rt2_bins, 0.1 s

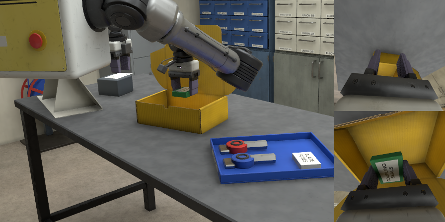R 501 -195 114, 0 -1 -100, 25 97 -1, 59. L 544 68 181, 0 0 -100, 97 -26 0, 42. Base. Camera -908 -695 484, 89 36 -28, 36 -93 -7

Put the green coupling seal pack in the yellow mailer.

0 129 131 111 128 128 128 103 128 128 128 128 128 128 140 128 128 128
